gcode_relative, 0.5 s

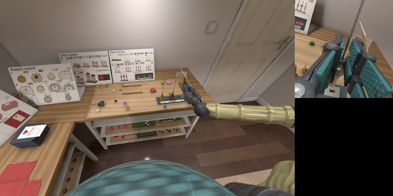R 707 -367 145, 100 1 -10, 1 -100 0, 12. Base. Head -7 45. Camera 131 -11 652, 70 -9 -71, -12 -99 0

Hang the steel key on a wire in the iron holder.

G91 G1 X4.8 Y-3.1 Z-10.2 A0.0 B0.0 C0.0 S0.3
